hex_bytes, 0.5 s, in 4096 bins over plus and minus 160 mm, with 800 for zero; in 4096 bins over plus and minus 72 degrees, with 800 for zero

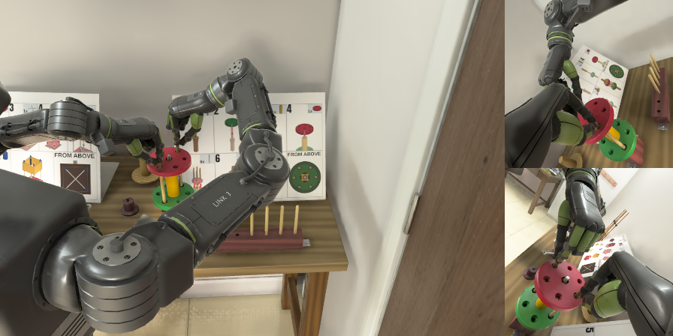R -170 587 891, -29 96 -1, -96 -29 -2, 0, tips 14 38 123, 19 49 125, 6 44 68, -10 41 61, -21 40 55. L -213 591 817, 23 95 19, -73 30 -62, 0, tips 15 -42 123, 17 -54 125, 6 -44 68, -9 -41 61, -21 -40 55. Base. Camera 836, 1 60 80, 100 -1 0

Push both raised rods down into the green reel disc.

8067E6869800800800FFF8008008008008008008008008008008008008008008007FB81C868800800800FFF800800800800800800800800800800800800800800800800800800
